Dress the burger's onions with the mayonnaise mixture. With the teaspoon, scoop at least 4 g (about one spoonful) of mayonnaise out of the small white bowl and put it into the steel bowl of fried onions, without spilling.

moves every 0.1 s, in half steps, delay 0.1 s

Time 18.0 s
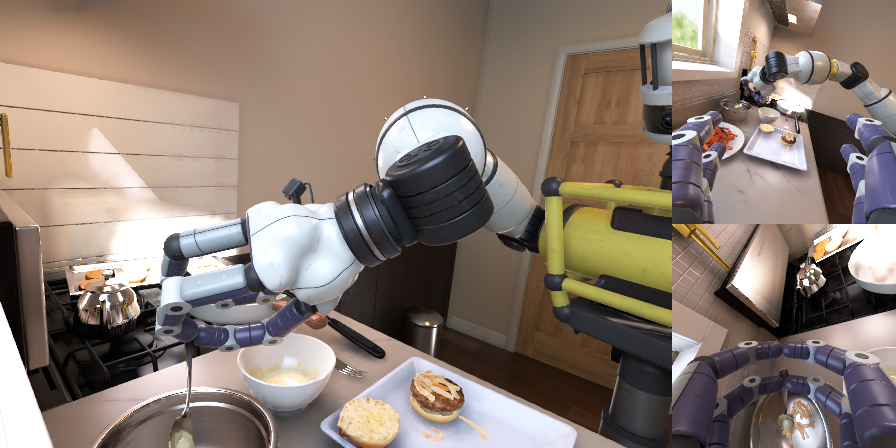C511 R458552356417552519550555567000t529487710i529509711m471513711r471486711e552487454 L601533304422507562558472576202t529617735i529383734m471383734r471617734e782551247

R512502489510504510500
R507500493506502506500
hold
hold
hold
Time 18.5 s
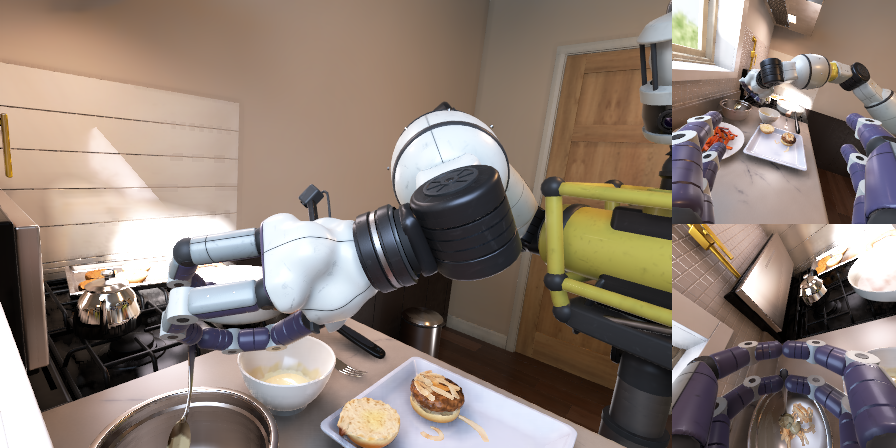C511 R460552354414545524548554569000t529487710i529509711m471514711r471486711e556489447 L601533304422507562558472576202t529617735i529383734m471383734r471617734e782551247

Rt500502500
R500500500
Rt500502499
hold
hold
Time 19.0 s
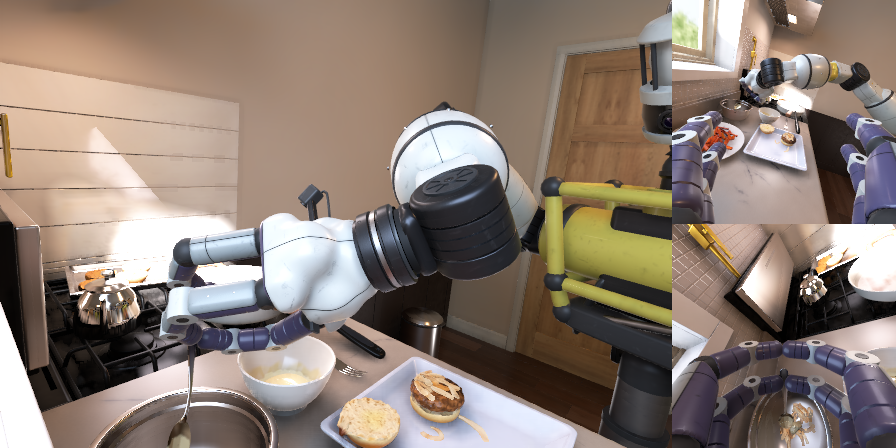C511 R460552354414545524548554569000t529487711i529510711m471514711r471486711e556489447 L601533304422507562558472576202t529617735i529383734m471383734r471617734e782551247

Ri500498498
Rt500501499
hold
Ri500498499
hold
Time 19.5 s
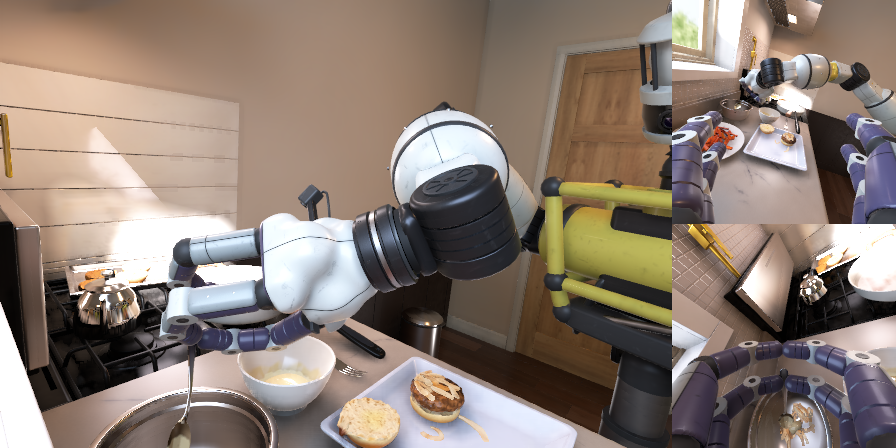C511 R460552354414545524548554569000t529487710i529510710m471514711r471486711e556489447 L601533304422507562558472576202t529617735i529383734m471383734r471617734e782551247

hold
hold
hold
hold
hold
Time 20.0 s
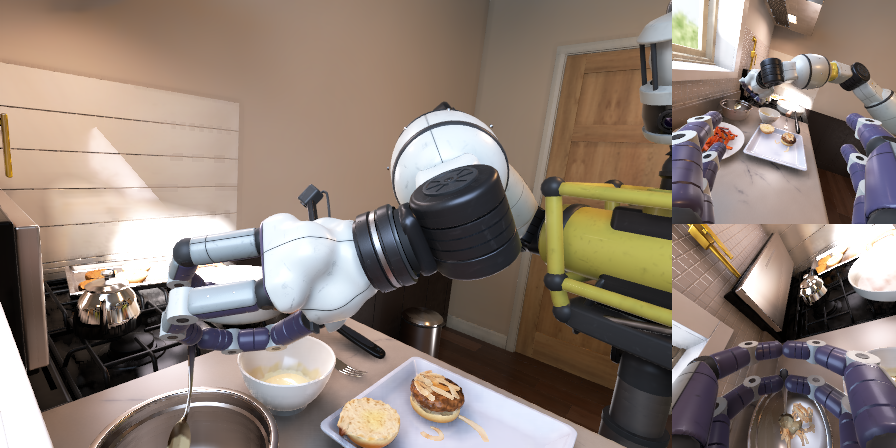C511 R460552354414545524548554569000t529487710i529510710m471514711r471486711e556489447 L601533304422507562558472576202t529617735i529383734m471383734r471617734e782551247

hold
hold
hold
hold
hold
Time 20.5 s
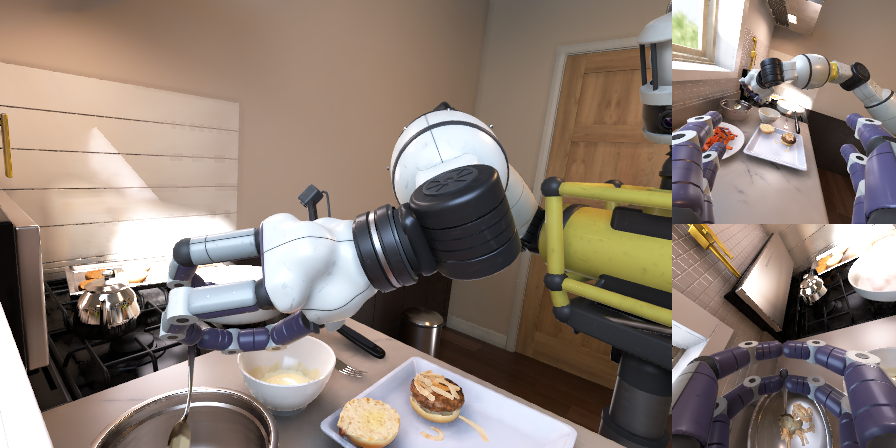C511 R460552354414545524548554569000t529487710i529510710m471514711r471486711e556489447 L601533304422507562558472576202t529617735i529383734m471383734r471617734e782551247

hold
hold
hold
hold
hold
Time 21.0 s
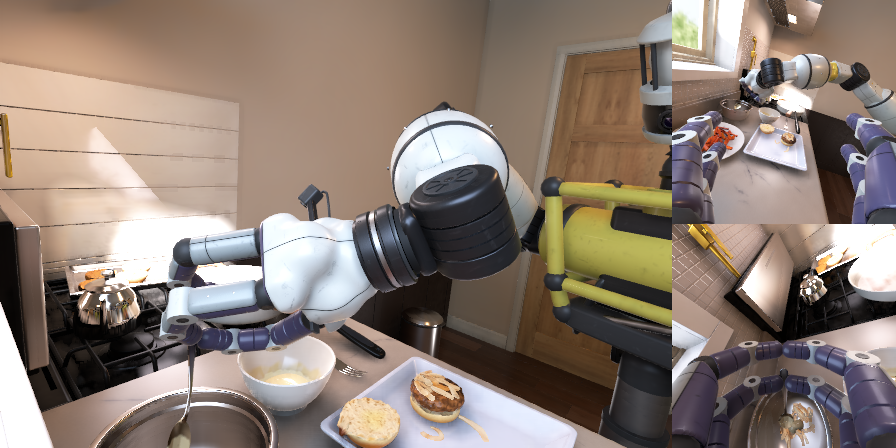C511 R460552354414545524548554569000t529487710i529510710m471514711r471486711e556489447 L601533304422507562558472576202t529617735i529383734m471383734r471617734e782551247

hold
hold
hold
hold
hold
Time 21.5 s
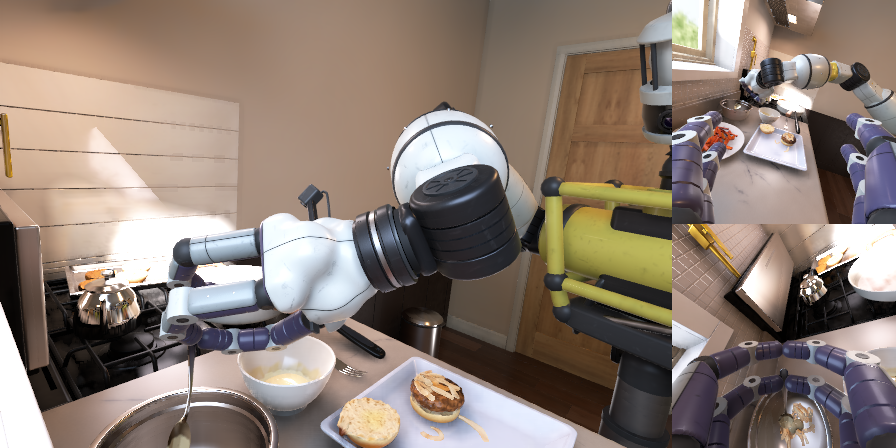C511 R460552354414545524548554569000t529487710i529510710m471514711r471486711e556489447 L601533304422507562558472576202t529617735i529383734m471383734r471617734e782551247

hold
hold
Rt500500499i500499499
hold
hold
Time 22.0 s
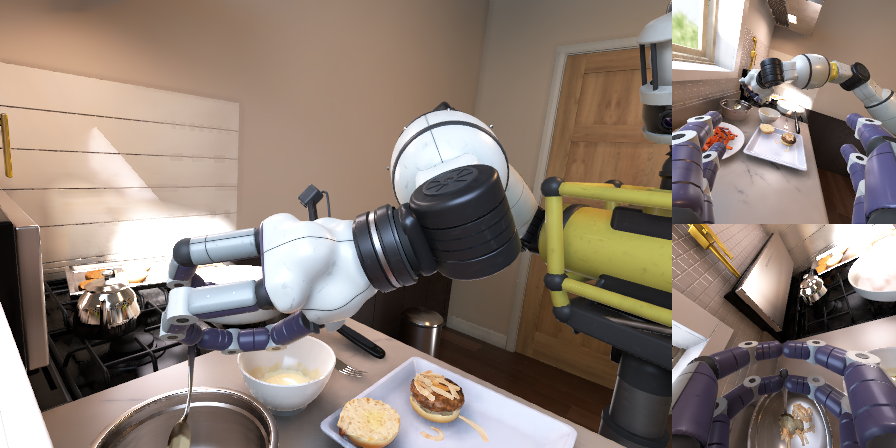C511 R460552354414545524548554569000t529487710i529510710m471514711r471486711e556489447 L601533304422507562558472576202t529617735i529383734m471383734r471617734e782551247

Rt500501500
hold
hold
Ri500498500
hold
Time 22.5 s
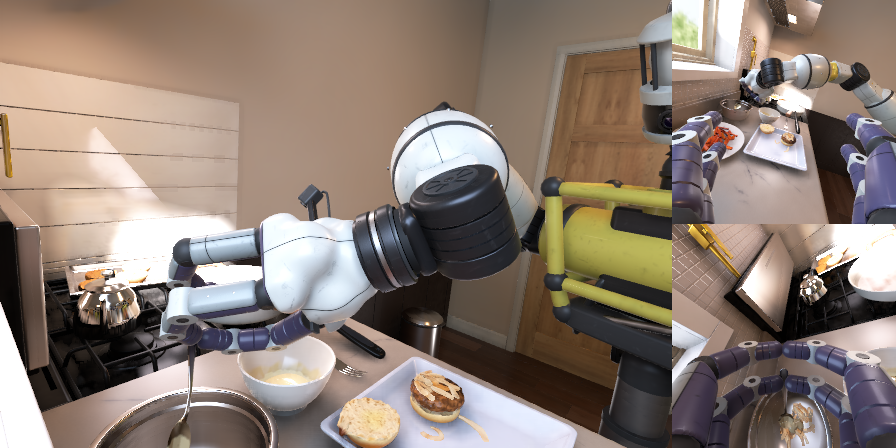C511 R460552354414545524548554569000t529487710i529510710m471514711r471486711e556489447 L601533304422507562558472576202t529617735i529383734m471383734r471617734e782551247

Ri500498499
hold
hold
Ri500498499
Rt500502499
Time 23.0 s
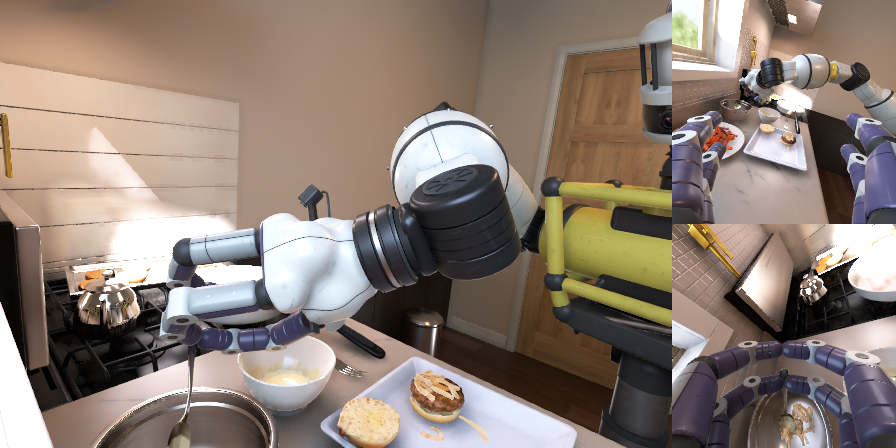C511 R460552354414545524548554569000t529487710i529509710m471514711r471486711e556489447 L601533304422507562558472576202t529617735i529383734m471383734r471617734e782551247

hold
hold
hold
hold
hold
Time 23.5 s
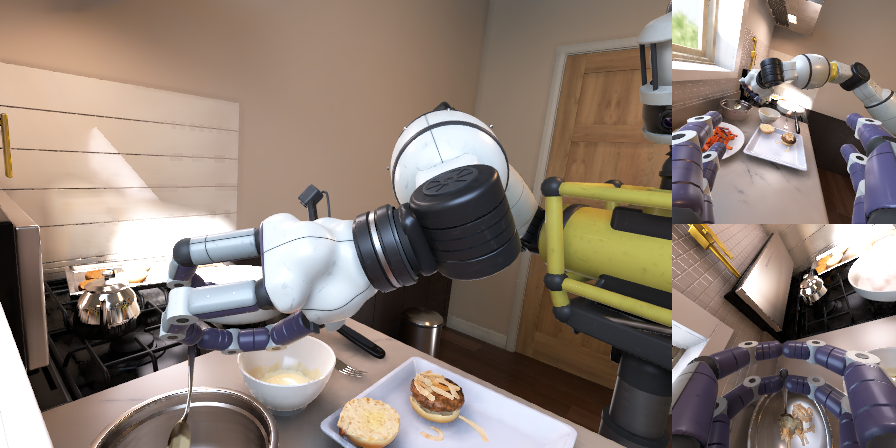C511 R460552354414545524548554569000t529487710i529509710m471514711r471486711e556489447 L601533304422507562558472576202t529617735i529383734m471383734r471617734e782551247

hold
hold
hold
hold
hold
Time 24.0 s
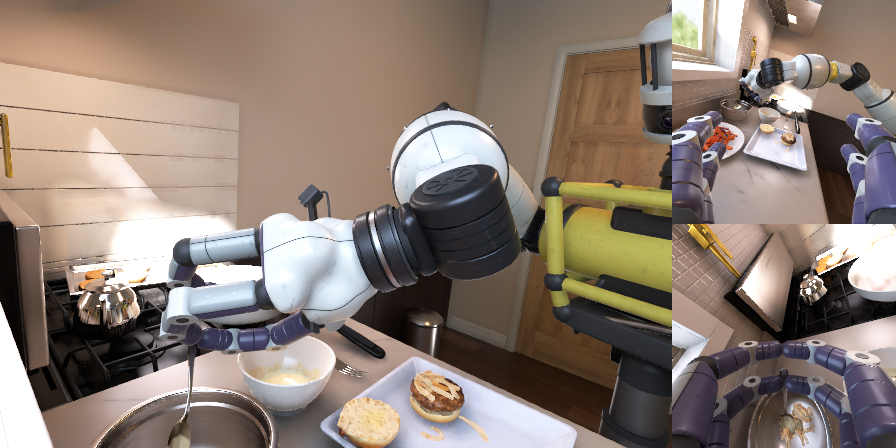C511 R460552354414545524548554569000t529487710i529509710m471514711r471486711e556489447 L601533304422507562558472576202t529617735i529383734m471383734r471617734e782551247

Rt500501500
hold
hold
Rt500501499
hold
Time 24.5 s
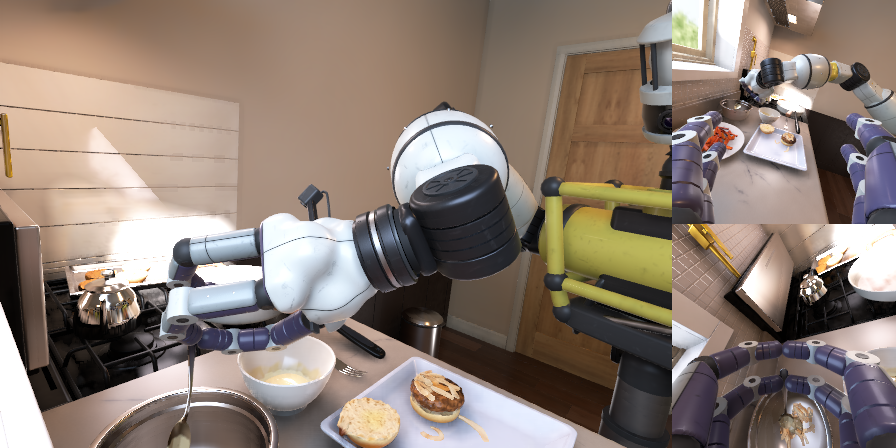C511 R460552354414545524548554569000t529487710i529509710m471514711r471486711e556489447 L601533304422507562558472576202t529617735i529383734m471383734r471617734e782551247

hold
hold
hold
hold
hold
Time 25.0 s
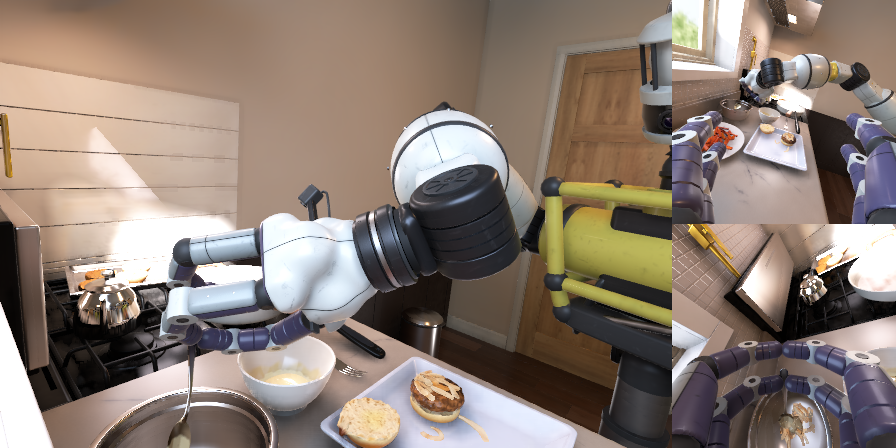C511 R460552354414545524548554569000t529487710i529509710m471514711r471486711e556489447 L601533304422507562558472576202t529617735i529383734m471383734r471617734e782551247

hold
R500484506503502497500
R501464510507502493500
R503444514509502489500
R504438518510504487500
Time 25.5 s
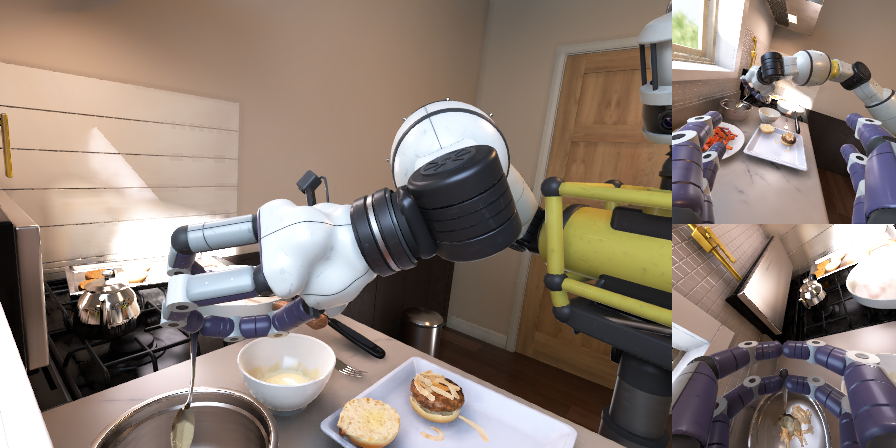C511 R461547355416547526550550571000t529487710i529509710m471514711r471486711e557488447 L601533304422507562558472576202t529617735i529383734m471383734r471617734e782551247

R504442521513504488500
R507454524514504486500
R505468531514504489500
R505484537513504490500
R506496547514504489500
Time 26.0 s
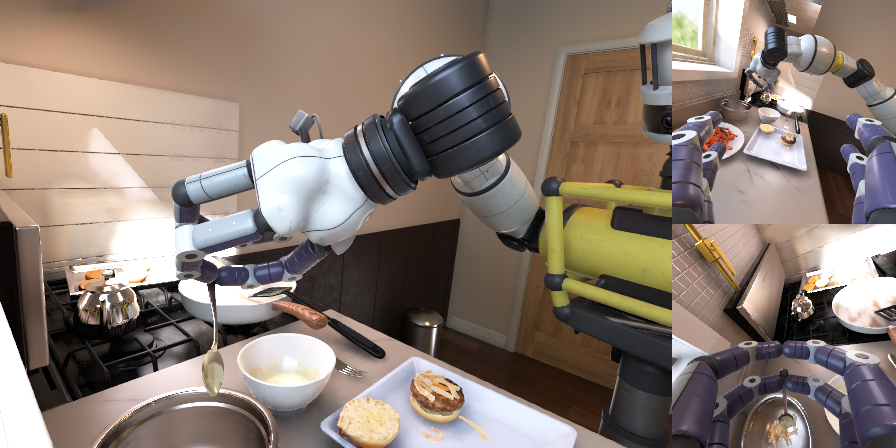C511 R462535363423554534557535574000t529487710i529509710m471514711r471486711e560484447 L601533304422507562558472576202t529617735i529383734m471383734r471617734e782551247

R509498555513506488500
R510496565513506488500
R510496571514506486500
R510500568514506486500
R510504565513506488500
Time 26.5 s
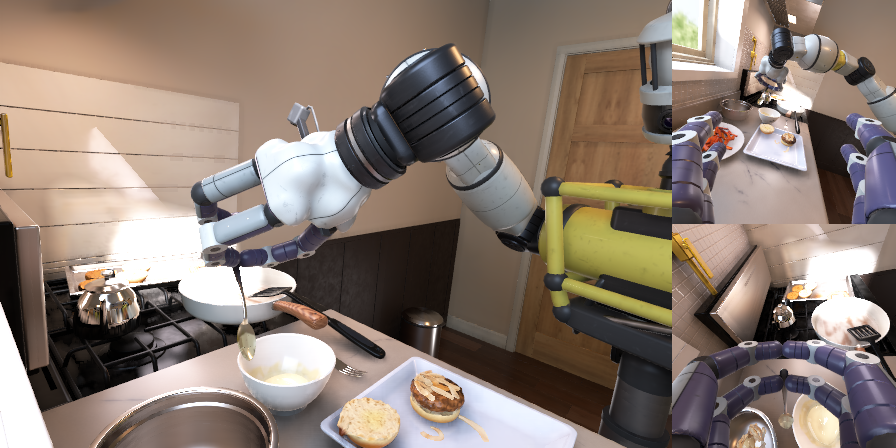C511 R465534379430557543562519576000t529487710i529509710m471514711r471486711e556479455 L601533304422507562558472576202t529617735i529383734m471383734r471617734e782551247

R509506555510506487500
R506508550509506489500e494492520
R502516537506506492500
R504528527504506493500
R504546524502506493500
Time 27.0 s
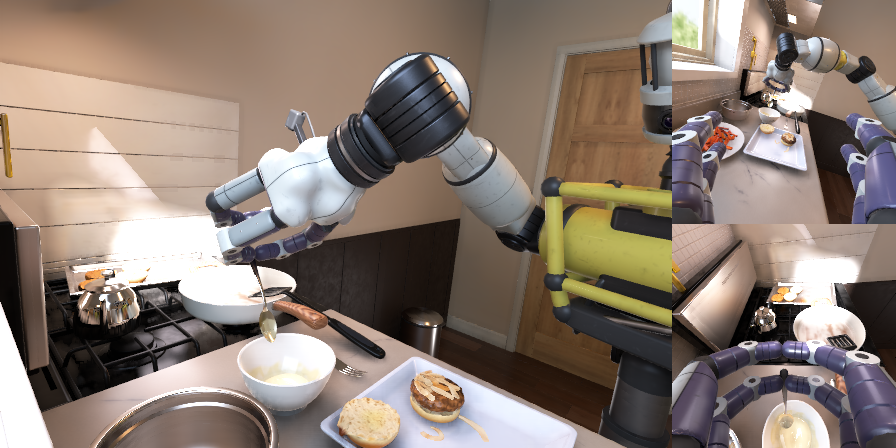C511 R467537392436559549565508576000t529487710i529509710m471514711r471486711e553476464 L601533304422507562558472576202t529617735i529383734m471383734r471617734e782551247

R502560523500508494500
R501568521499508496500
R501562516499506496500
R501550510
R500536506
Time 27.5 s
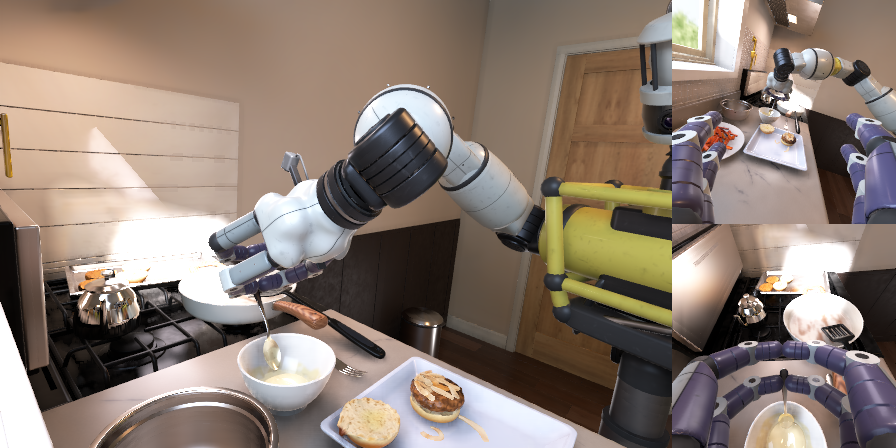C511 R468553398440561552569506572000t529487710i529509710m471514711r471486711e548481466 L601533304422507562558472576202t529617735i529383734m471383734r471617734e782551247

R500526503
R499524501497500497500
R494526506489500488500
R493532507479500481500
R494534506472500474500
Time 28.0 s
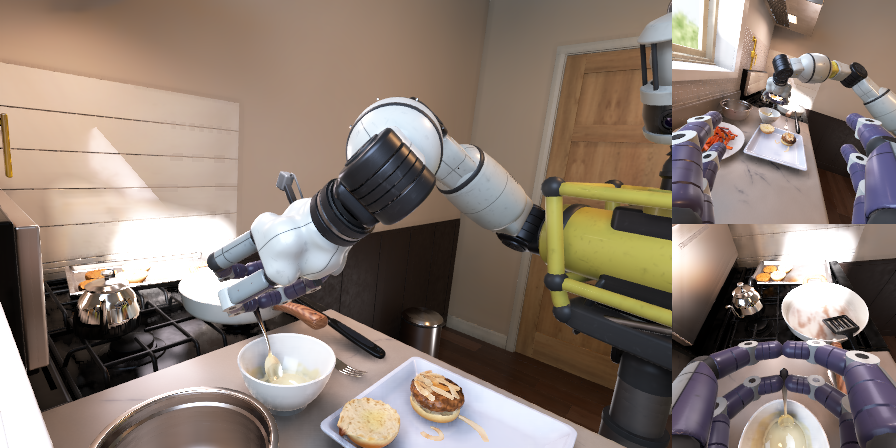C511 R467561398444566549569506572000t529487710i529509710m471513711r471486711e545484468 L601533303422507562558472576202t529617735i529383734m471383734r471617734e782551247

R500536500471500472500
R502536496472502474500
R504534496474502475500
R506522494476500478500
R507510493478500480500
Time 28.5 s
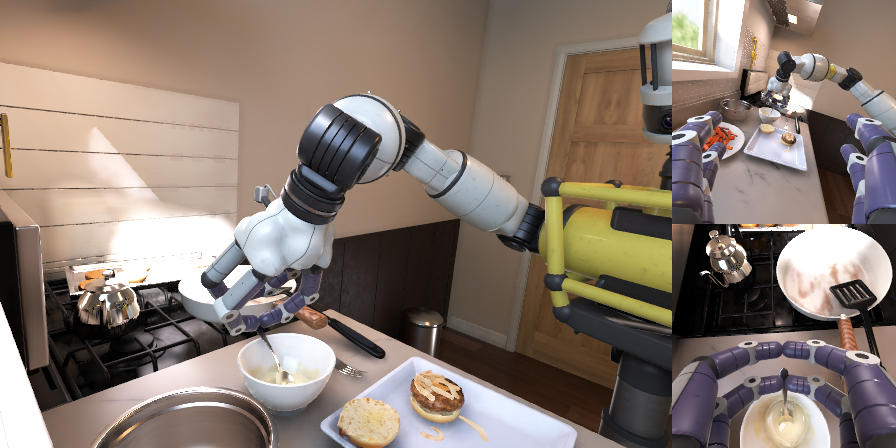C511 R469571397462587531572507569000t529487710i529509710m471514711r471486711e537489482 L601533303422507562558472576202t529617735i529383734m471383734r471617734e783551247

R504508496476500478500
R497508500474500475500
R493510507471500475500e476522565
R490510510469500474500
R493512510469500474500
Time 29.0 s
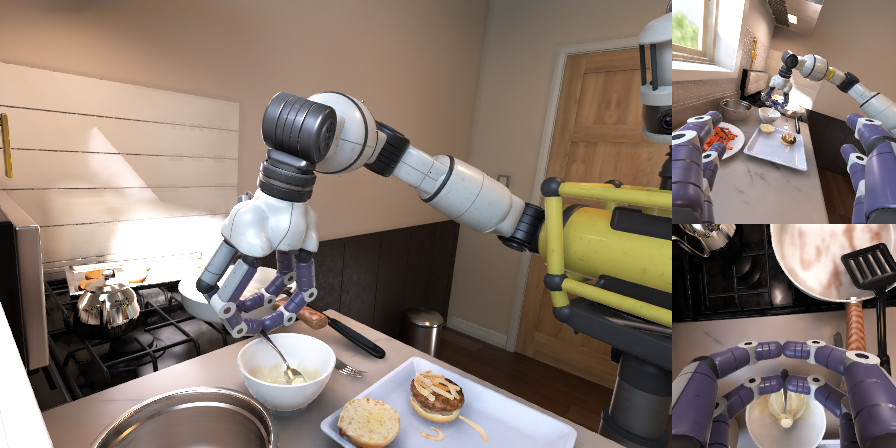C511 R470574396481598510573507568000t529487710i529509710m471514711r471486711e531494495 L601533304422507562558472576202t529617735i529383734m471383734r471617734e782551247

R491512508471500475500
R493498507479500481500
R496482504487500490500
R499470501
R500468503
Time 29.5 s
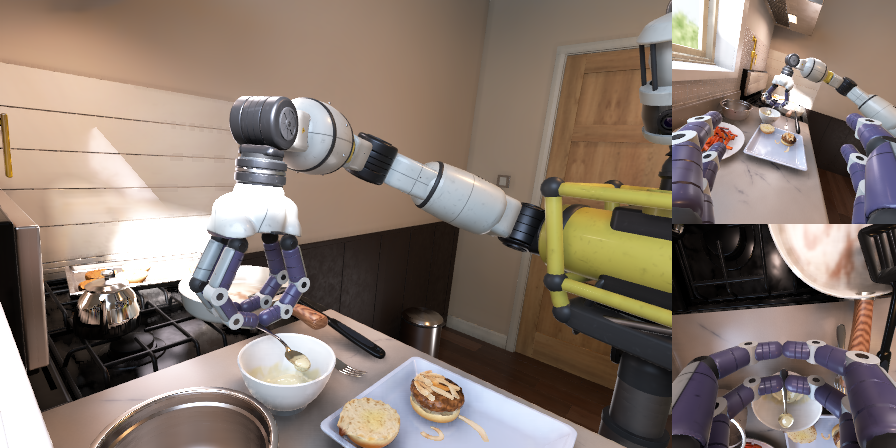C511 R469573396497600492574508567000t529487710i529509710m471514711r471486711e526501507 L601533304422507562558472576202t529617735i529383734m471383734r471617734e782551247

R497472503
R499480501
R499488501
hold
hold
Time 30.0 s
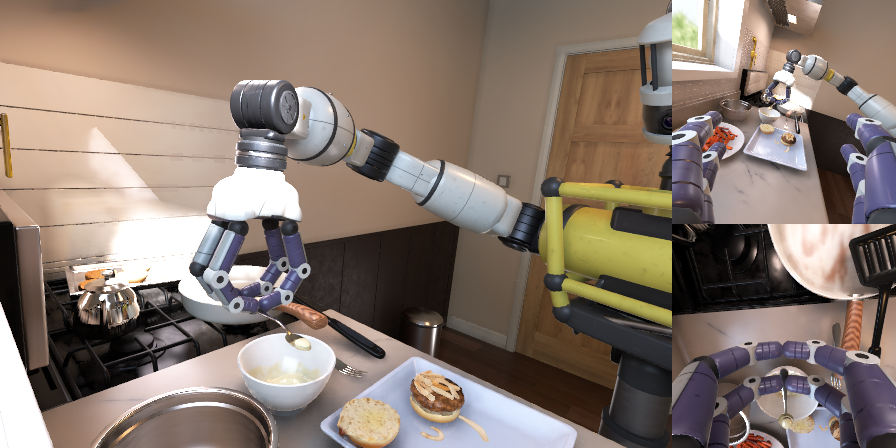C511 R469567397497600492574508567000t529487710i529509710m471514711r471486711e527499507 L601533304422507562558472576202t529617735i529383734m471383734r471617734e782551247

hold
hold
hold
hold
hold
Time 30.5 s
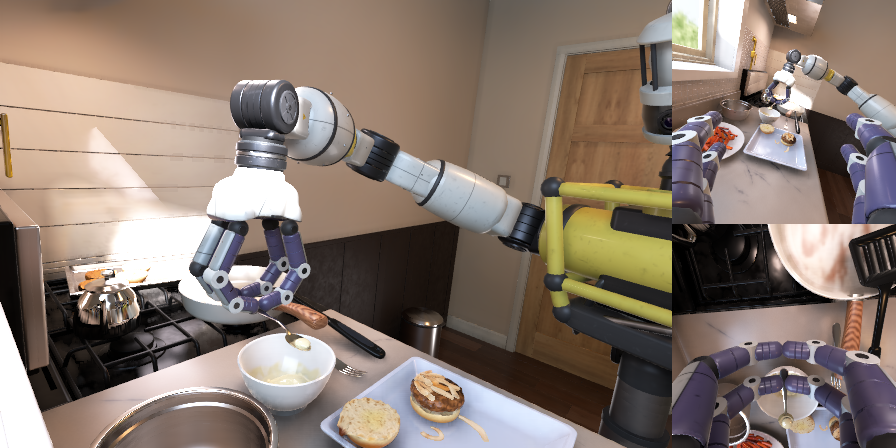C511 R469567397497600492574508567000t529487710i529509710m471514711r471486711e527499507 L601533304422507562558472576202t529617735i529383734m471383734r471617734e782551247

hold
hold
hold
hold
hold
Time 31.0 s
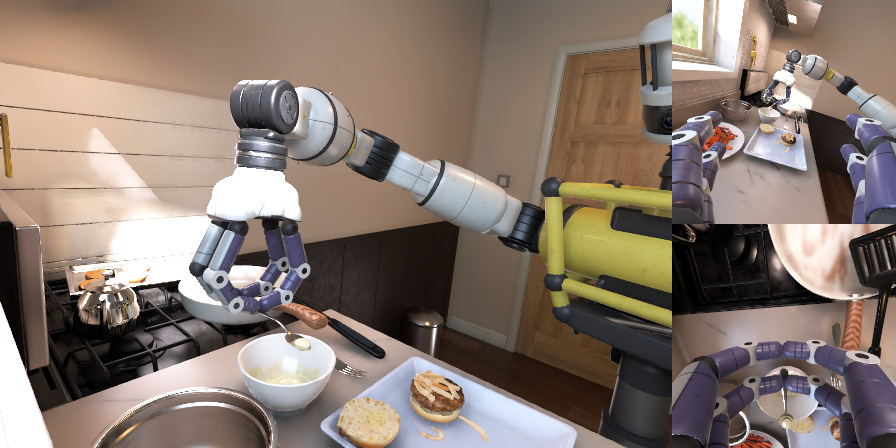C511 R469567397497600492574508567000t529487710i529509710m471514711r471486711e527499507 L601533304422507562558472576202t529617735i529383734m471383734r471617734e782551247

hold
hold
hold
hold
hold
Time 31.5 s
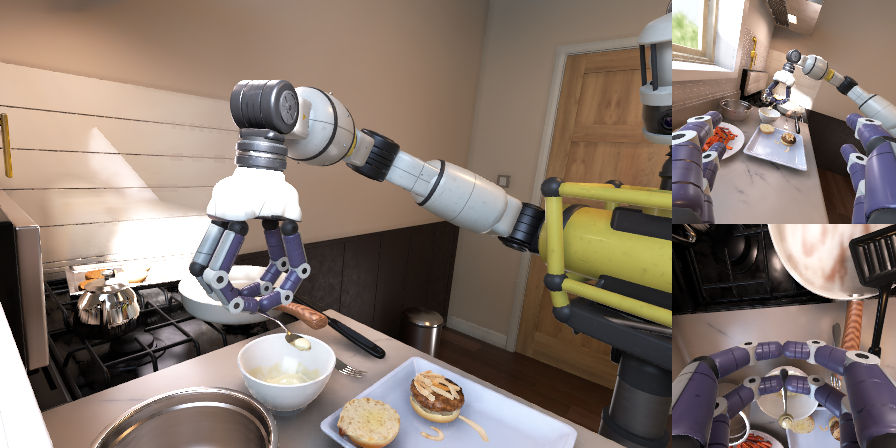C511 R469567397497600492574508567000t529487710i529509710m471514711r471486711e527499507 L601533304422507562558472576202t529617735i529383734m471383734r471617734e782551247

hold
hold
hold
hold
hold
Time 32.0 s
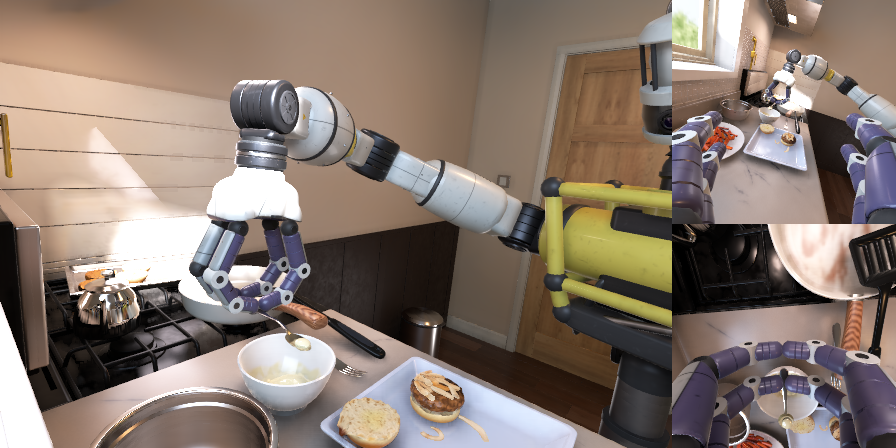C511 R469567397497600492574508567000t529487710i529509710m471514711r471486711e527499507 L601533304422507562558472576202t529617735i529383734m471383734r471617734e782551247

hold
hold
hold
hold
hold
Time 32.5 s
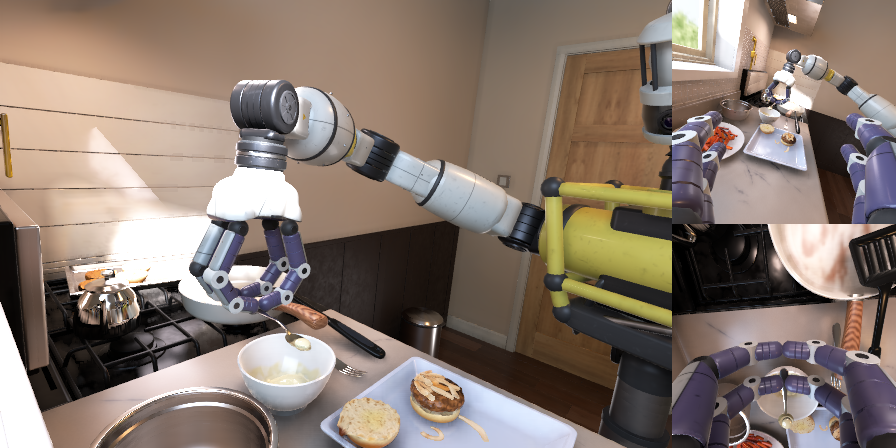C511 R469567397497600492574508567000t529487710i529509710m471514711r471486711e527499507 L601533304422507562558472576202t529617735i529383734m471383734r471617734e782551247

hold
hold
hold
hold
hold
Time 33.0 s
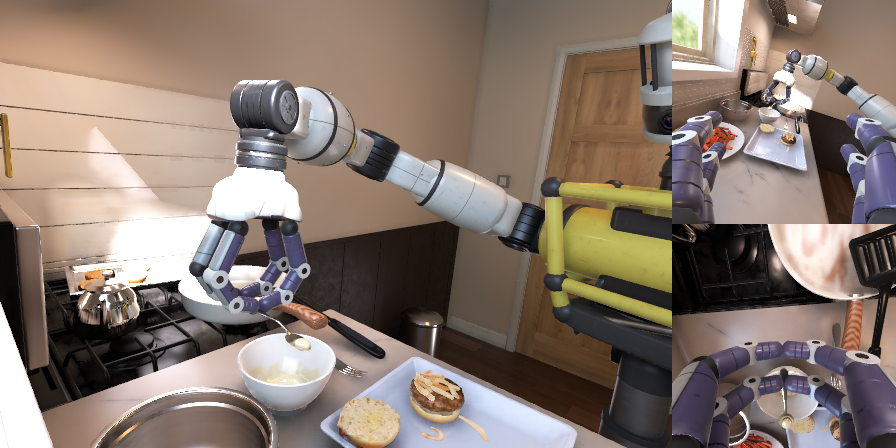C511 R469567397497600492574508567000t529487710i529509710m471514711r471486711e527499507 L601533304422507562558472576202t529617735i529383734m471383734r471617734e782551247

hold
hold
hold
hold
hold
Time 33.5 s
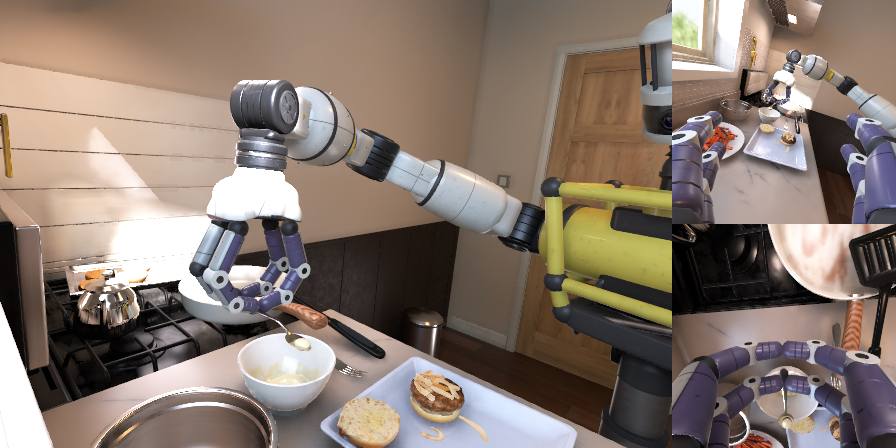C511 R469567397497600492574508567000t529487710i529509710m471514711r471486711e527499507 L601533304422507562558472576202t529617735i529383734m471383734r471617734e782551247

hold
hold
hold
hold
hold
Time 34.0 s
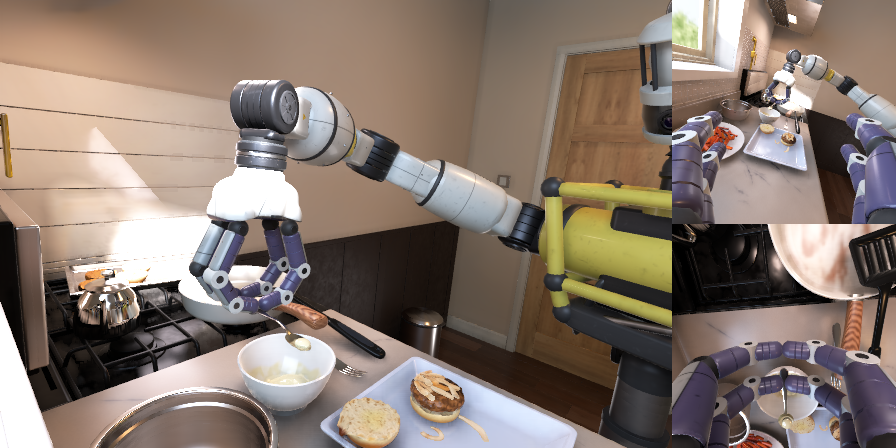C511 R469567397497600492574508567000t529487710i529509710m471514711r471486711e527499507 L601533304422507562558472576202t529617735i529383734m471383734r471617734e782551247

hold
hold
hold
hold
hold
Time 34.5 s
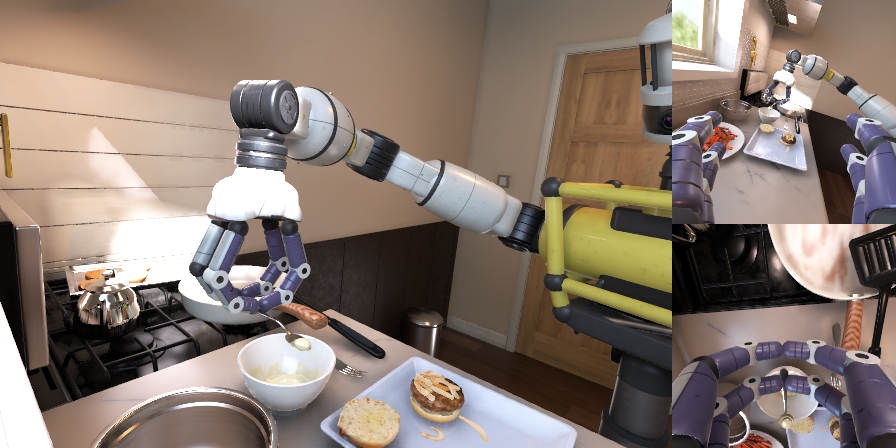C511 R469567397497600492574508567000t529487710i529509710m471514711r471486711e527499507 L601533304422507562558472576202t529617735i529383734m471383734r471617734e782551247

hold
R495502491499500499500
R489502483497502500500
R485504473497502500500
R484502469496502501500
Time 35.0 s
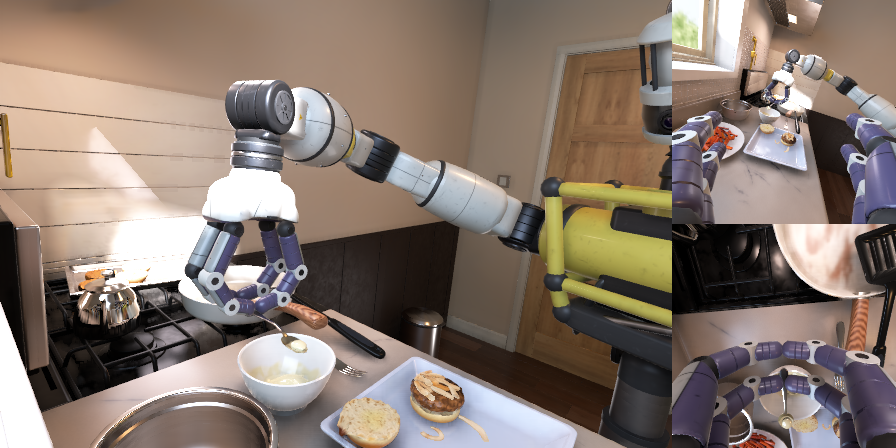C511 R467568395497600491575508566000t529487710i529509710m471514711r471486711e527500505 L601533304422507562558472576202t529617735i529383734m471383734r471617734e782551247

R480502461496502501500
R477504458494504503500
R476508454494504503500
R474506453493504504500
R473504454493504504500
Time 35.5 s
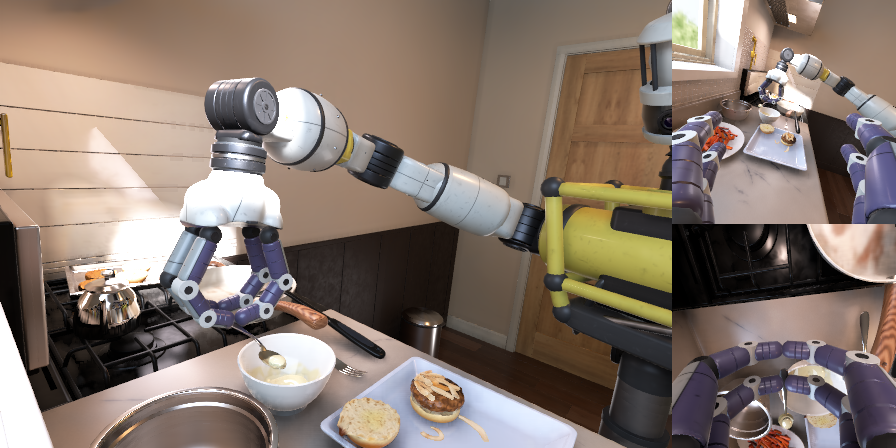C511 R462569385498599487576510564000t529487710i529509710m471514711r471486711e528503493 L601533304422507562558472576202t529617735i529383734m471383734r471617734e782551247

R473504454491504505500
R474506456493504507500
R475504457493504507500
R480500461493504507500
R481500468494504508500
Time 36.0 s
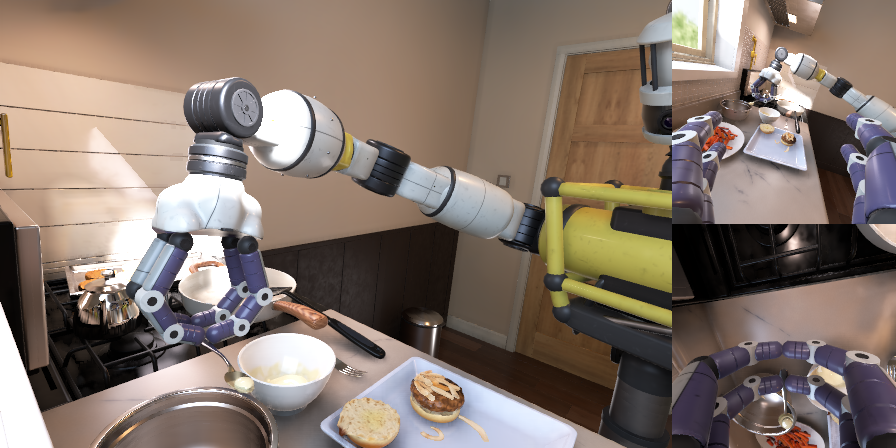C511 R455570372495598481578516561000t529487710i529509710m471514711r471486711e530507481 L601533304422507562558472576202t529617735i529383734m471383734r471617734e782551247

R484500474494504511500
R486496480495504513500
R493490484498504518500
R496482487502504526500
R499478487506506530500e509456524
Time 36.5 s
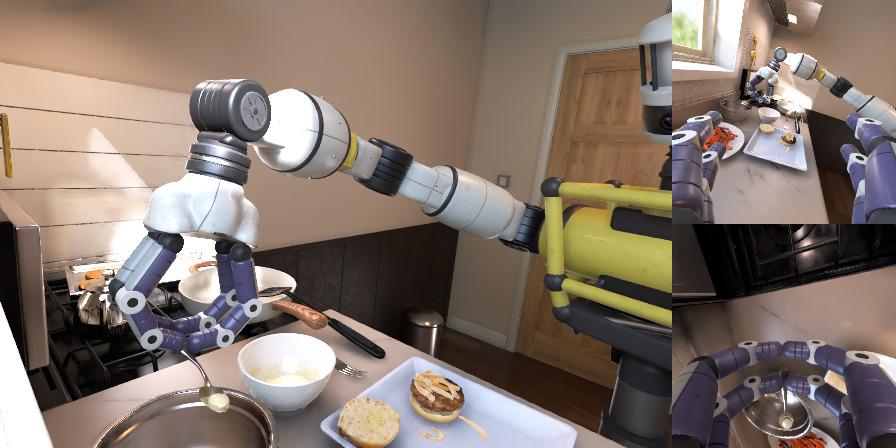C511 R451569366483596480578526558000t529487710i529509710m471514711r471486711e531506478 L601533304422507562558472576202t529617735i529383734m471383734r471617734e782551247

R502474487508506534500e514448514
R506472486509504536500e518448507
R510474487512504536500
R512474489512504533500
R513476488513506531500
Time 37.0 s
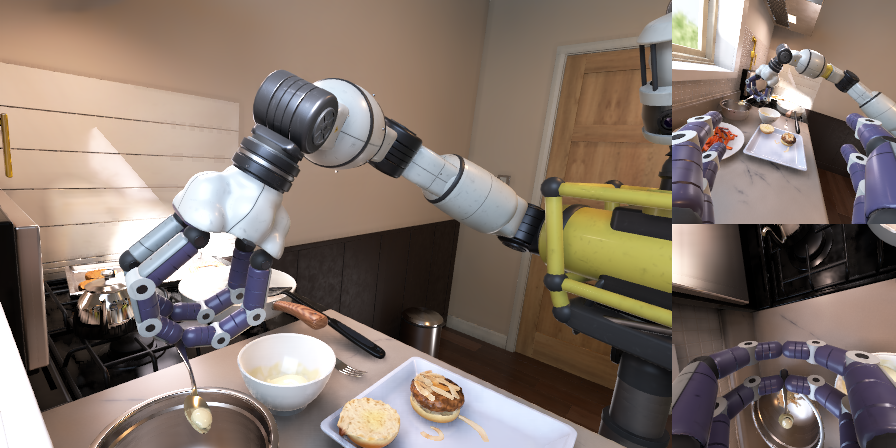C511 R450562363453588489569544557000t529487710i529509710m471514711r471486711e535494481 L601533304422507562558472576202t529617735i529383734m471383734r471617734e782551247

R513480488514506529500
R514484486516504526500
R516486485518504524500
R517486483518506524500
R520488481519508526500
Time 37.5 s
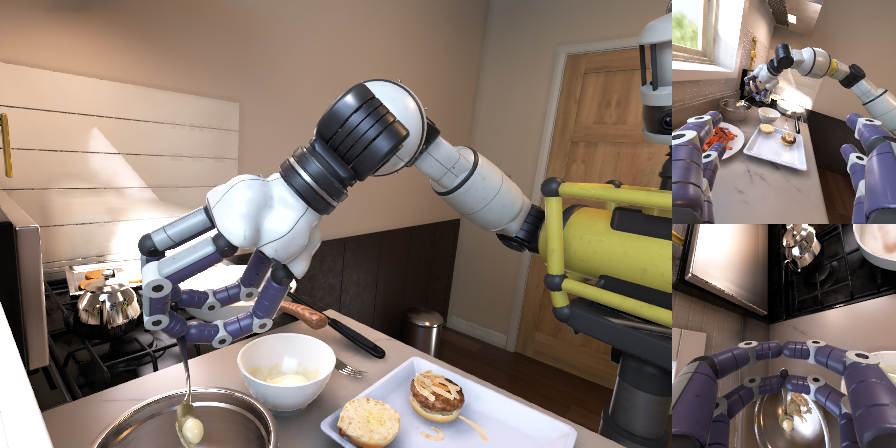C511 R453556360432573502559553561000t529487710i529509710m471514711r471486711e543486472 L601533304422507562558472576202t529617735i529383734m471383734r471617734e782551247

R520488483519508526500
R522492482521506525500
R520492481519506523500
R520496481517506520500
R519498482515506519500
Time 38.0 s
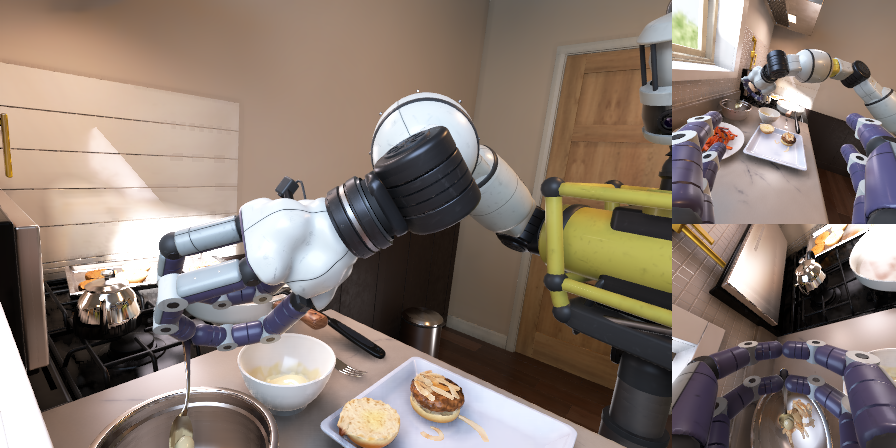C511 R457553356418555517551555566000t529487710i529509710m471514711r471486711e553484456 L601533304422507562558472576202t529617735i529383734m471383734r471617734e782551247

R514498486511504514500
R510498490510502510500e512514472
R504498496506502506500e502514487
Re500508494
R500502500
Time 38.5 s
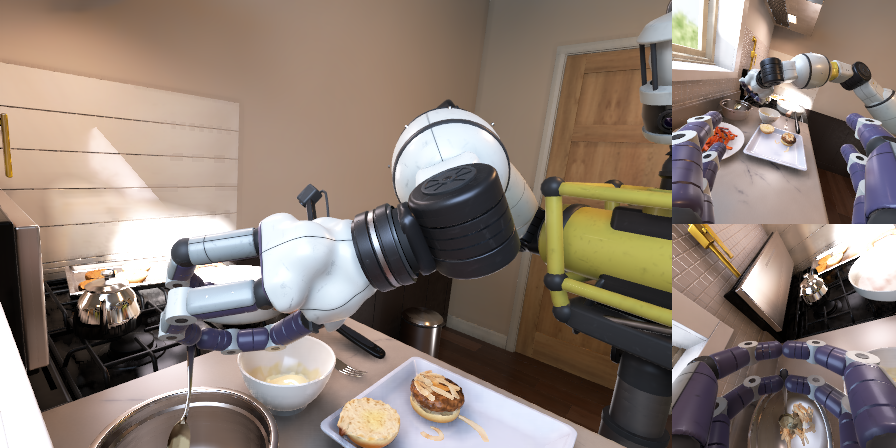C511 R460552354414546523548554569000t529487710i529509710m471514711r471486711e557488446 L601533304422507562558472576202t529617735i529383734m471383734r471617734e782551247

hold
hold
hold
hold
hold
